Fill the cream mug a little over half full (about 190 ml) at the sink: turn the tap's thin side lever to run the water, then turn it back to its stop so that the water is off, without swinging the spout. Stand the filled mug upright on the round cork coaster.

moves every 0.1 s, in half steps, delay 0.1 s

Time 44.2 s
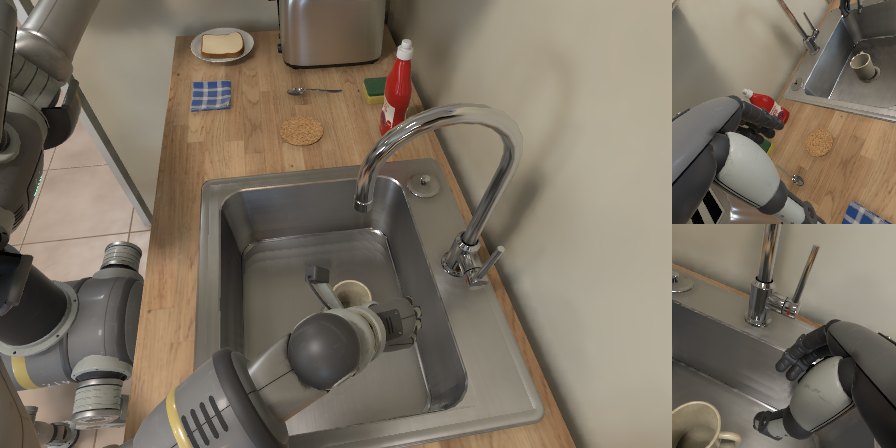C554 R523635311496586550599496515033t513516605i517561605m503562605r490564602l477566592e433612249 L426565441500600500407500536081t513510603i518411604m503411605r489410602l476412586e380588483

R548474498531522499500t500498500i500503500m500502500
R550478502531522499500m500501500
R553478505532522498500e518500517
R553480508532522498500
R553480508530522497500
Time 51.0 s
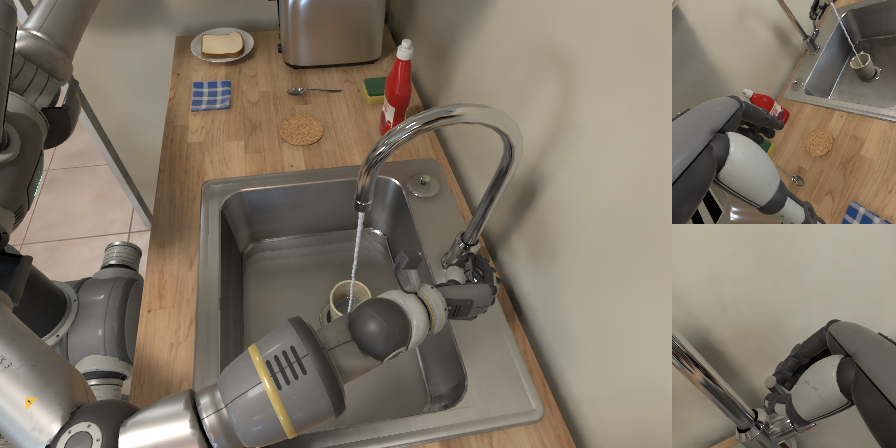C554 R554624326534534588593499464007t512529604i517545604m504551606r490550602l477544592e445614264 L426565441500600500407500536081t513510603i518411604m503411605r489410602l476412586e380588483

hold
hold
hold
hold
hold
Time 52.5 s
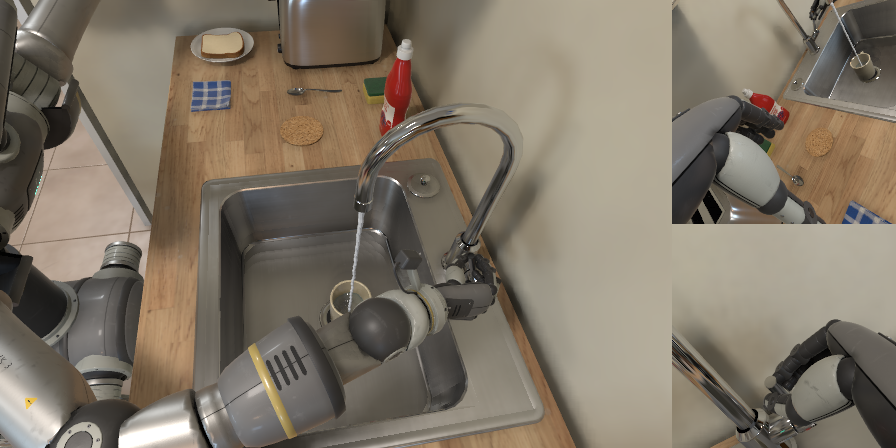C554 R554624326534534588593499464007t513529604i517545604m504551606r490550602l477544592e445614264 L426565441500600500407500536081t513510603i518411604m503411605r489410602l476412586e380588483

hold
hold
hold
hold
R506500501
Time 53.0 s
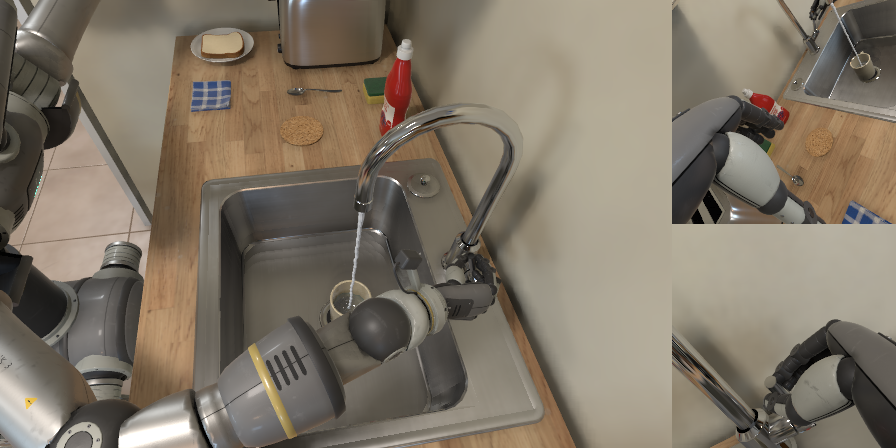C554 R554624326534534588593499464007t513529604i517545604m504551606r490550602l477544592e445614264 L426565441500600500407500536081t513510603i518411604m503411605r489410602l476412586e380588483

R516496505
R526492506i500499499m500493497r500497499
R533494508
R534496506m500496499
R532496505t502513496i500499500m500497499
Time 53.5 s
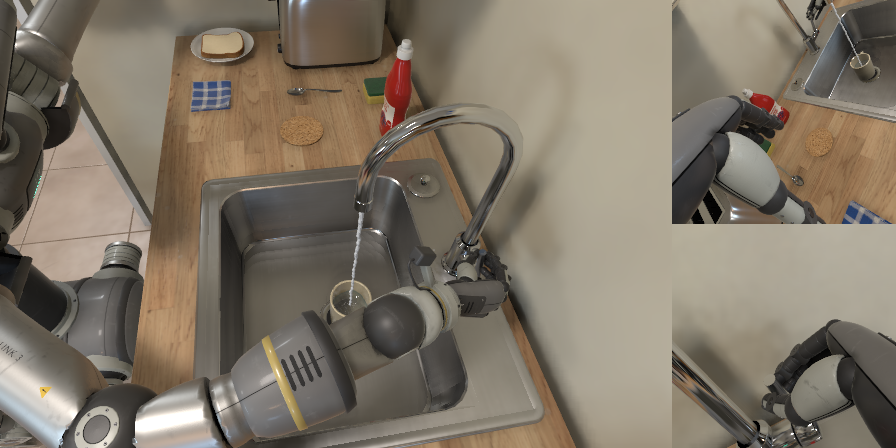C554 R559623327534534588593500464004t515528604i517544603m503547605r490546601l477544592e450616271 L426565441500600500407500536081t513510603i518411604m503411605r489410602l476412586e380588483

R527500505t501513496m500497499
R521502500i500498500r500499500
Rt500510497
Rt499510497i501500500r500501501
R506502494t497501500i501505502m500504501r500502501l500504500
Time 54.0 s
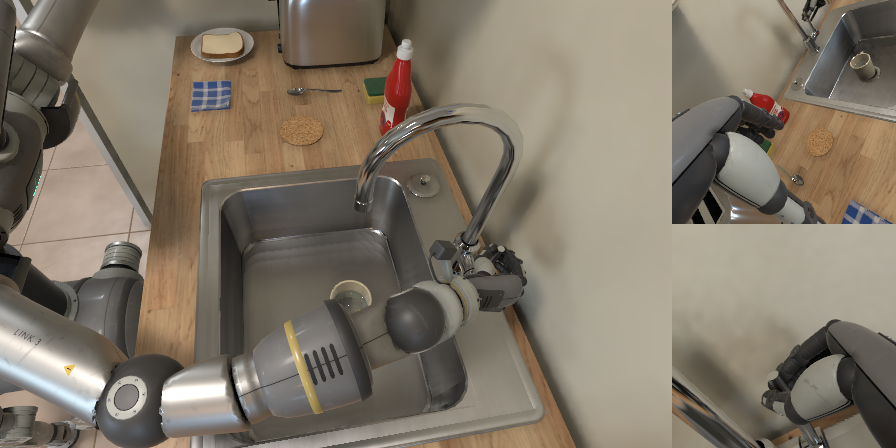C554 R564622328533534588594500465001t515530604i517542604m503544604r490546601l477544592e452617276 L426565442500600499407500536081t513510603i518411604m503411605r489410602l476412586e380588483

Rt497502500r500502501
Rt497501499i500506501m500505501r500504500l501505500
Rt497500499i500507500m500507501r500507500l499508500
Rt497497499i500510500m500509501r500508500l500508500
Rt497495499i500509500m500508500r500508500l500507500
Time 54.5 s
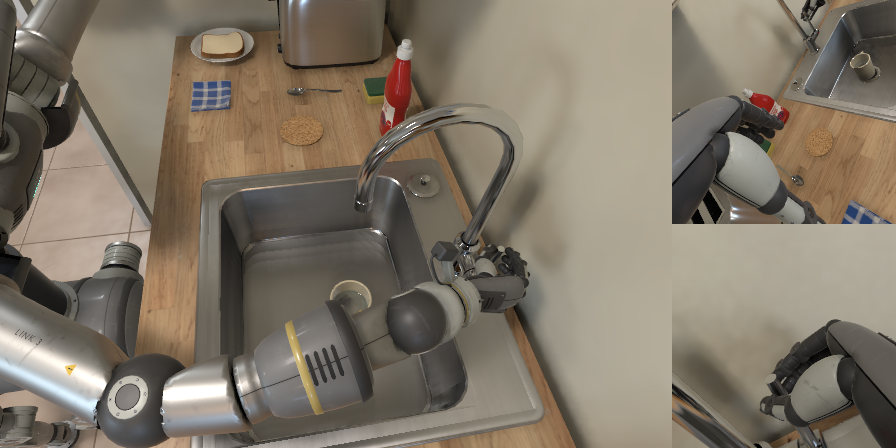C554 R564622328534534588593500464014t513524605i518551605m503552605r490552602l476552592e452617277 L426565441500600499407500536081t513510603i518411604m503411605r489410602l476412586e380588483

Rt498496499l501506500
R500500500t499497499
Rt501499500
Rt502501500l500501500
hold
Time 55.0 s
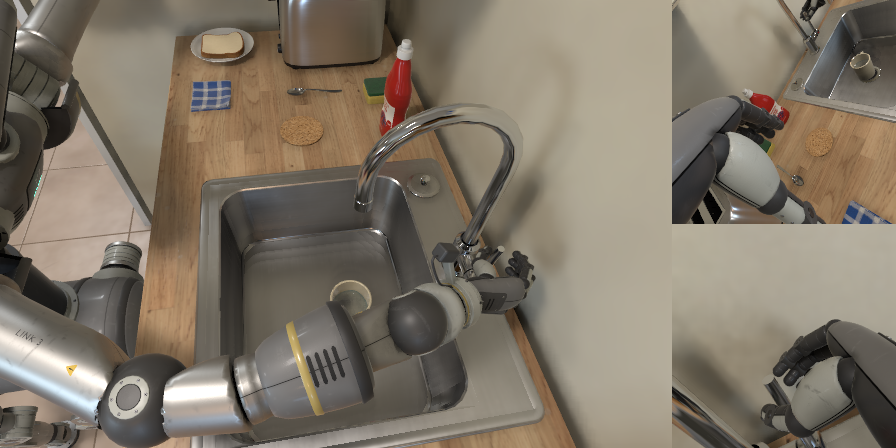C554 R564623327534534588593500464026t511520604i518558605m503558605r490558602l477560592e452617277 L426565441500600500407500536081t513510603i518411604m503411605r489410602l476412586e380588483

hold
R492494482t500496500i500504500m500505500r500505500l500505500
R482488464498498499500t500492500i500508500m500508500r500508500l500508500
R466488452491494499500t500489500i500510500m500510500r500510500l500511500
R452496456481488501500t500488500i500511500m500511500r500511500l500511500
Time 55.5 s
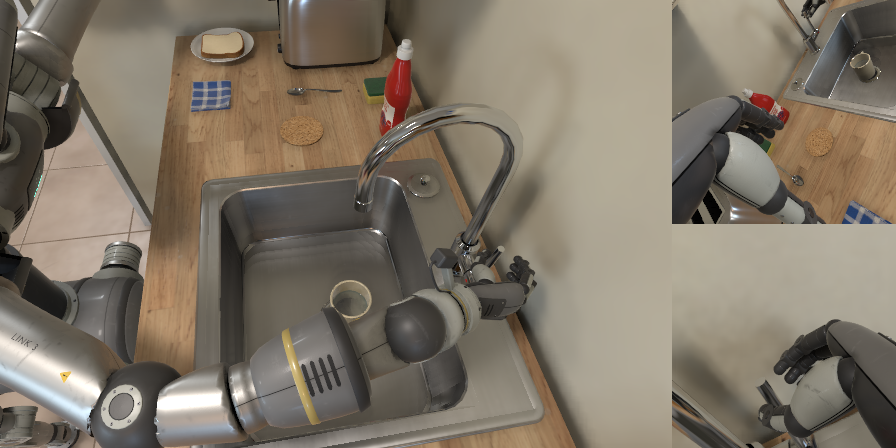C554 R562621322533535588594500465036t512515604i518564605m503564605r490564602l477566592e449616270 L426565441500600500407500536081t513510603i518411604m503411605r489410602l476412586e380588483

R444506465475482504500t500488500i500511500m500511500r500511500l500510499
R443514478470480503500t500489500i500511500m500511500r500511500l500509497
R443518487468478502500t500489500i500511500m500511500r500511500l500508497
R442520489470478503500t500489500i500511500m500511500r500510500l500506497
R443520487470478503500t500489498i500508499m500511499r500510500l500508496
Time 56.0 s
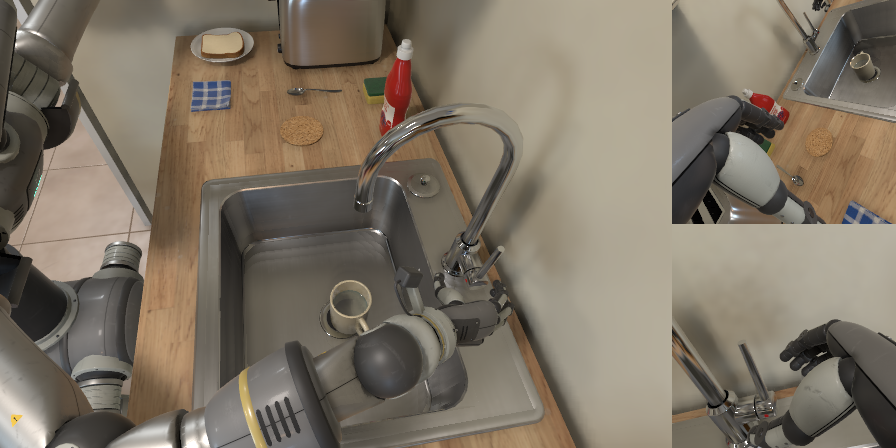C554 R547624315518557580598495482072t512497604i518582605m503581605r490582602l477580590e441614258 L426565441500600499407500536081t513510603i518411604m503411605r489410602l476412586e380588483

R444518488468478502500t500490497i500509497m500511498r500511498l499511493e475486471
R444518488468478502500t500489495i500510495m500511496r500511496l500511493e477484472
R444518488470478503500t500491495i500510494m500510495r500510494l499511492
R445522491470478503500m500506496r500506496
R448522497469478501500
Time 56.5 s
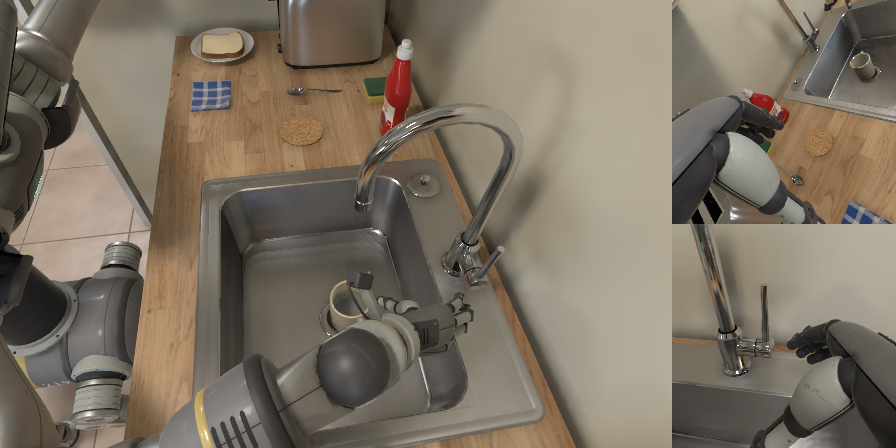C554 R533630312504576565600495501081t512482600i518595601m503597602r489597598l477591584e436612252 L426565441500600499407500536081t513510603i518411604m503411605r489410602l476412586e380588483

R451524504470478499500
R456528511470478499500
R463534520472478497500l500503498
R467536529471478494500
R471540538471478494500
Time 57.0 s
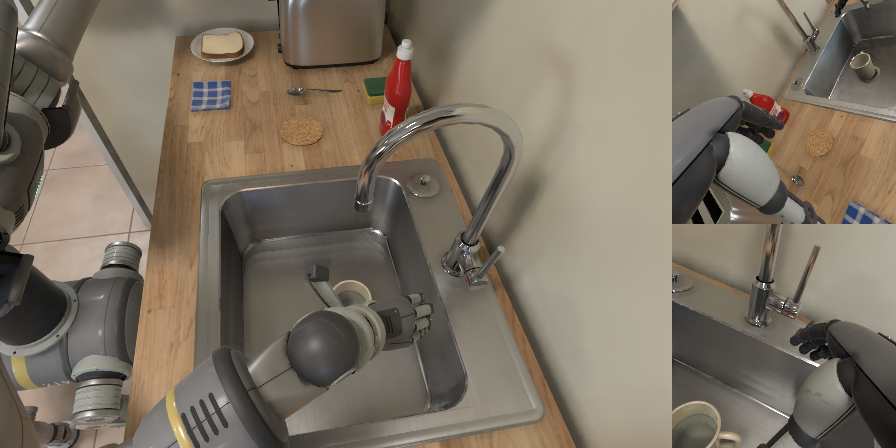C554 R519638313494592540597497524081t512480598i518599598m503600599r489600596l477596580e433611249 L426565441500600500407500536081t513510603i518411604m503411605r489410602l476412586e380588483

R477542547472476493500
R484546555473476491500e522498522
R488550560474476489500e527498530
R489558563476476490500
R490566561476478490500
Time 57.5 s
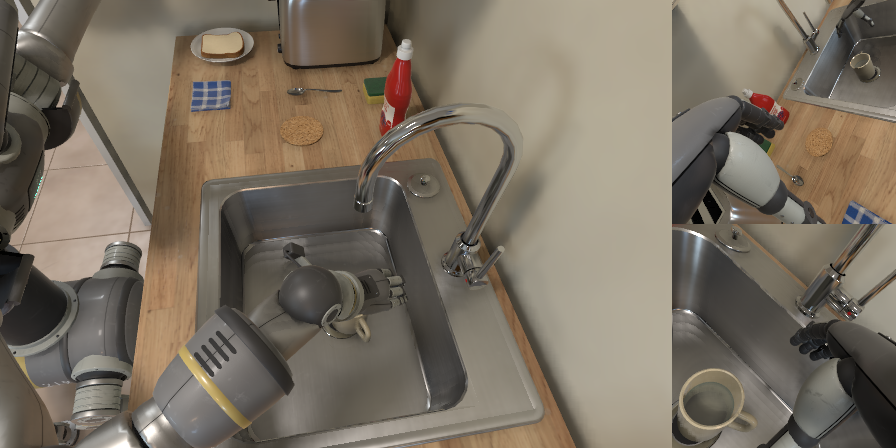C554 R514651326496599514589498545081t512480598i518599598m503600599r489600596l477597579e439611256 L426565441500600500407500536081t513510603i518411604m503411605r489410602l476412586e380588483

R492578549481482493500
R496576535487488495500
R496564519493494496500
R498544508
R499524502500498500500
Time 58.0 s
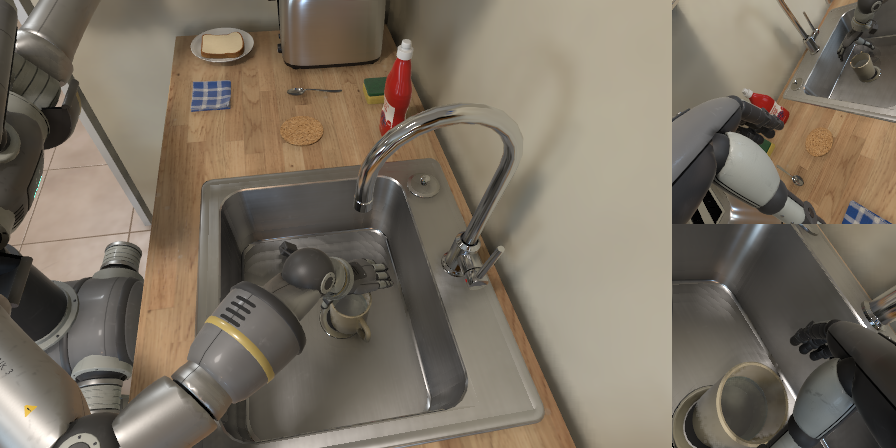C554 R512669335500600500583500555081t512480598i518599598m503600599r489600596l477597579e444617261 L426565441500600500407500536081t513510603i518411604m503411605r489410602l476412586e380588483

hold
R501500498500500500500
hold
R500500500t500501501m500498501r500498501l500498501
R499512502t500504503i500497503m500496503r500496503l500496503
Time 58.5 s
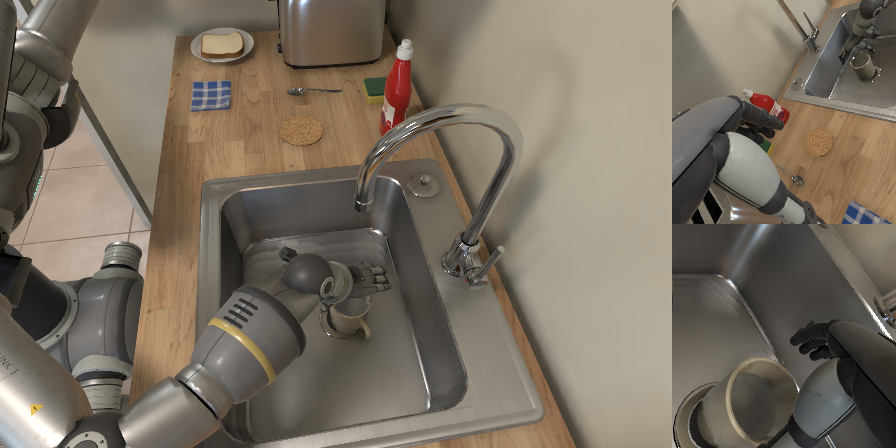C554 R512671335500600500583500556081t512480598i518599598m503600599r489600596l477597579e444618261 L426565441500600500407500536081t513510603i518411604m503411605r489410602l476412586e380588483

R499526502m500496503
R499538502t500503501i500499500m501500500
R498542503i500497501m500499500e504512505
R498536503e504508505
R499526502
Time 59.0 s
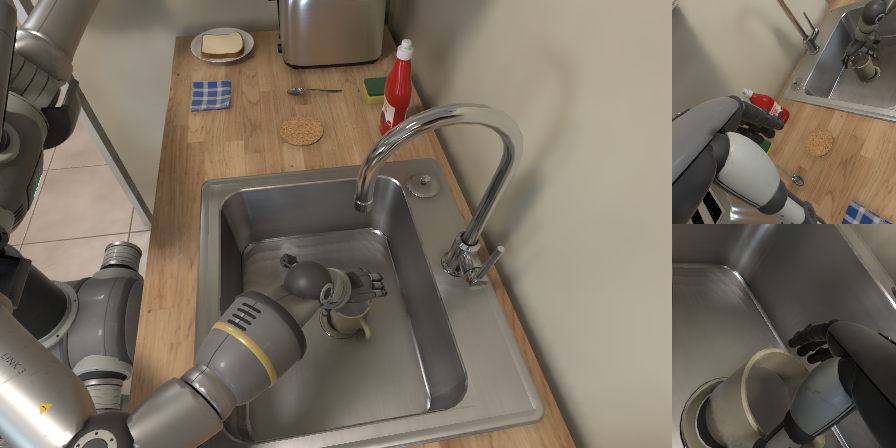C554 R512679336500600500583500556081t512484600i518595600m504596601r490596599l477593582e445621262 L426565441500600500407500536081t513510603i518411604m503411605r489410602l476412586e380588483

R499512502
hold
hold
hold
Rt500502502i500497502m500497502r500495502l500497503
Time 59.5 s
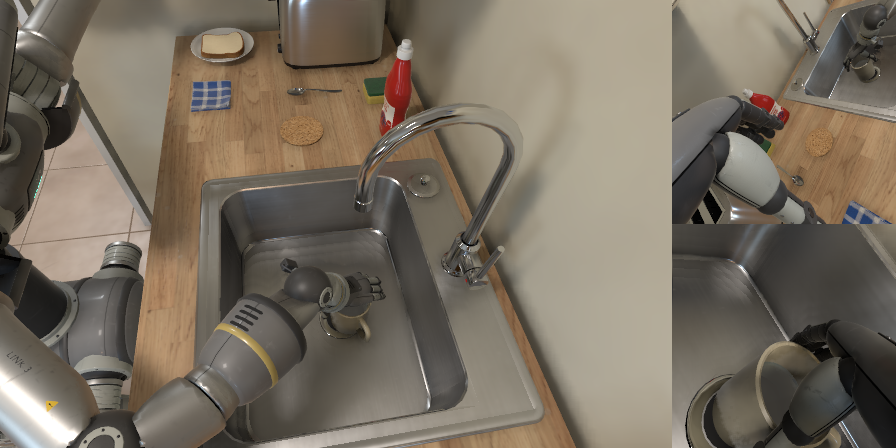C554 R512681336500600500583500556081t512484600i518594601m503596602r490596599l477593582e445622263 L426565441500600500407500536081t513510603i518411604m503411605r489410602l476412586e380588483

R500500500t500506503i500494503m500494503r500492503l500494505
Rt500509504i500491504m500491503r500489502l500492505
Rt501502501i500490503m500489502r500489501l500491505
Ri500501499m500490500r500490500l500492504
Ri499503499m500490500r500495500
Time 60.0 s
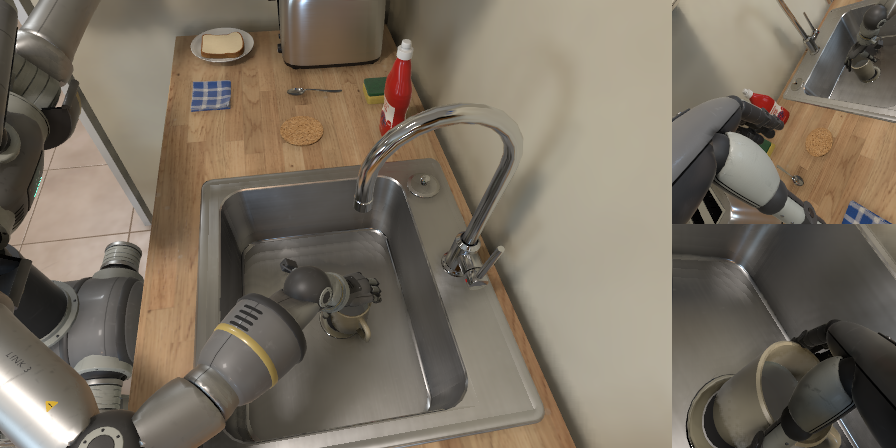C554 R512681336500600500583500556081t512485602i518587605m503584605r490582602l477581589e445621263 L426565441500600500407500536081t513510603i518411604m503411605r489410602l476412586e380588483

Rt500510503i499495501m500501500l499500500
Rt500522505i499486504m500498501l500501499
Rt500534505i500480504m500494501
Rt500534503i500481503m500490500r500493500
Ri499480503
